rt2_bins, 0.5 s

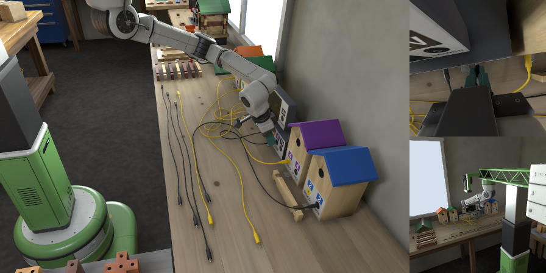R 833 -142 51, 41 0 -91, 0 -100 0, 10. Base. Camera 422 -940 712, 15 79 -60, 98 -19 0

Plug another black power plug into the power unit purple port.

0 127 128 128 128 128 128 254 128 128 128
